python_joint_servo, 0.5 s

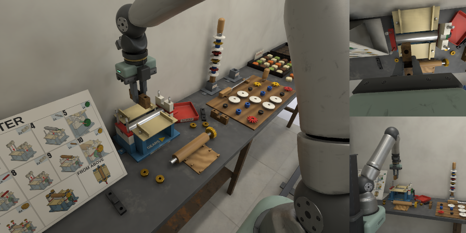R joints 33 32 44 96 -25 61 19, 566 -12 225, 0 0 -100, 0 -100 0, 19. Torso joints 513. Base. Camera 111 284 569, 55 -56 -62, -70 -72 2
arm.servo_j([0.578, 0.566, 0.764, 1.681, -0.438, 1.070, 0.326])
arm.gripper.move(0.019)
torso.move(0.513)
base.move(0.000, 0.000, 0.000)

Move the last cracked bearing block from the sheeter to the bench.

arm.servo_j([0.906, 0.467, 0.779, 1.889, -0.402, 0.948, 0.063])
arm.gripper.move(0.000)
